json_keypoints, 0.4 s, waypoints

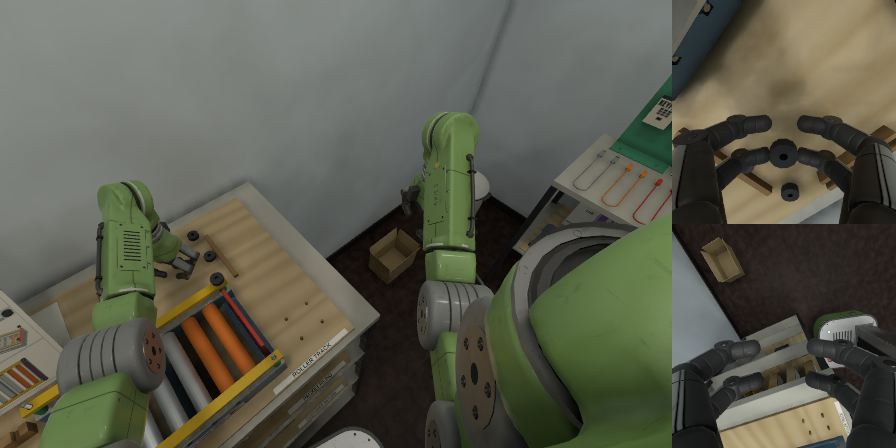R 446 -423 1029, 0 0 -100, -99 14 -1, 42, tips 19 -29 131, 18 29 131, -18 29 130, -18 -29 130. L 645 141 927, 0 1 -100, 53 85 1, 22, tips 19 19 131, 18 -19 131, -18 -21 131, -18 21 132. Base. Head -26 52. Camera 104 -34 1643, 55 -27 -79, -44 -90 0
{"right": {"points": [445.5, -422.4, 1148.9, 476.7, -427.2, 1029.0, 415.5, -418.4, 1028.7], "thumb": [18.6, -28.8, 130.8], "index": [18.4, 29.0, 130.8], "middle": [-18.4, 29.0, 130.4], "ring": [-18.4, -28.8, 130.2]}, "left": {"points": [644.4, 139.9, 1047.0, 655.8, 158.7, 927.1, 633.4, 122.6, 926.8], "thumb": [18.8, 19.2, 130.7], "index": [18.4, -19.2, 130.6], "middle": [-18.4, -20.7, 131.1], "ring": [-18.4, 20.6, 131.5]}, "base": [0.0, 0.0, 0.000], "head": [-0.454, 0.907]}

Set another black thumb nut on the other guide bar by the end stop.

{"right": {"points": [445.5, -422.6, 1149.1, 475.8, -427.3, 1029.0, 414.7, -419.0, 1029.2], "index": [18.4, 29.1, 130.7], "middle": [-18.4, 29.7, 129.9], "ring": [-18.4, -29.2, 129.6]}, "left": {"points": [568.3, 109.9, 1112.4, 579.6, 127.3, 992.3, 557.3, 91.3, 992.5], "thumb": [18.8, 19.1, 130.7], "index": [18.4, -19.7, 131.1], "middle": [-18.4, -17.7, 130.0], "ring": [-18.4, 17.6, 130.5]}, "base": [-0.6, -0.1, 0.000], "head": [-0.451, 0.906]}
